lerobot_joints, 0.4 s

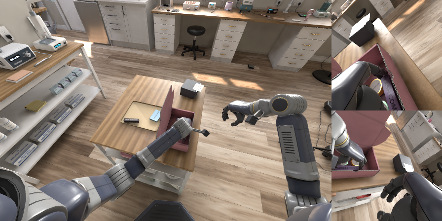R joints 61 42 -54 100 55 -87 -23, 492 -264 1004, 0 0 -100, 82 57 0, 24, tips 15 27 124, 24 66 126, 6 67 125, -10 40 66, -21 39 60. L joints -19 29 -30 69 -8 -65 39, 519 -78 838, 0 1 -100, -98 20 0, 95, tips 15 8 124, 24 -102 126, 6 -102 126, -10 -43 56, -22 -42 51. Torso joints 653. Base. Head 4 50. Camera 111 4 1510, 64 5 -77, 7 -100 0
{"right_j1.pos": 60.7, "right_j2.pos": 42.2, "right_j3.pos": -53.9, "right_j4.pos": 99.9, "right_j5.pos": 55.3, "right_j6.pos": -87.3, "right_j7.pos": -23.3, "right_grip.pos": 25, "right_thumb_x.pos": 14.7, "right_thumb_y.pos": 27.5, "right_thumb_z.pos": 124.3, "right_index_x.pos": 24.1, "right_index_y.pos": 66.3, "right_index_z.pos": 125.6, "right_middle_x.pos": 6.0, "right_middle_y.pos": 66.5, "right_middle_z.pos": 125.2, "right_ring_x.pos": -9.7, "right_ring_y.pos": 40.3, "right_ring_z.pos": 66.3, "right_little_x.pos": -21.2, "right_little_y.pos": 39.4, "right_little_z.pos": 59.6, "left_j1.pos": -18.5, "left_j2.pos": 28.9, "left_j3.pos": -29.8, "left_j4.pos": 69.3, "left_j5.pos": -8.5, "left_j6.pos": -64.8, "left_j7.pos": 38.7, "left_grip.pos": 99, "left_thumb_x.pos": 15.1, "left_thumb_y.pos": 8.0, "left_thumb_z.pos": 124.2, "left_index_x.pos": 23.7, "left_index_y.pos": -102.0, "left_index_z.pos": 125.6, "left_middle_x.pos": 6.2, "left_middle_y.pos": -101.6, "left_middle_z.pos": 125.9, "left_ring_x.pos": -10.1, "left_ring_y.pos": -42.7, "left_ring_z.pos": 55.7, "left_little_x.pos": -21.7, "left_little_y.pos": -41.6, "left_little_z.pos": 51.1, "t1.pos": 653.4, "forward.pos": 0.0, "left.pos": 0.0, "turn_left.pos": 0.0, "pan.pos": 4.0, "tilt.pos": 49.9}

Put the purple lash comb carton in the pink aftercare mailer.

{"right_j1.pos": 60.7, "right_j2.pos": 42.2, "right_j3.pos": -53.9, "right_j4.pos": 99.9, "right_j5.pos": 55.3, "right_j6.pos": -87.3, "right_j7.pos": -23.3, "right_grip.pos": 25, "right_thumb_x.pos": 14.7, "right_thumb_y.pos": 27.2, "right_thumb_z.pos": 124.4, "right_index_x.pos": 24.1, "right_index_y.pos": 66.5, "right_index_z.pos": 125.7, "right_middle_x.pos": 6.0, "right_middle_y.pos": 66.7, "right_middle_z.pos": 125.2, "right_ring_x.pos": -9.7, "right_ring_y.pos": 40.3, "right_ring_z.pos": 65.5, "right_little_x.pos": -21.0, "right_little_y.pos": 39.4, "right_little_z.pos": 59.7, "left_j1.pos": -18.7, "left_j2.pos": 28.2, "left_j3.pos": -29.8, "left_j4.pos": 66.7, "left_j5.pos": -9.2, "left_j6.pos": -61.7, "left_j7.pos": 39.7, "left_grip.pos": 84, "left_thumb_x.pos": 14.2, "left_thumb_y.pos": 4.1, "left_thumb_z.pos": 124.8, "left_index_x.pos": 23.8, "left_index_y.pos": -99.8, "left_index_z.pos": 125.6, "left_middle_x.pos": 6.4, "left_middle_y.pos": -99.6, "left_middle_z.pos": 125.6, "left_ring_x.pos": -10.5, "left_ring_y.pos": -42.2, "left_ring_z.pos": 56.2, "left_little_x.pos": -21.0, "left_little_y.pos": -40.7, "left_little_z.pos": 52.0, "t1.pos": 653.4, "forward.pos": 0.0, "left.pos": 0.1, "turn_left.pos": 0.0, "pan.pos": 3.9, "tilt.pos": 50.0}
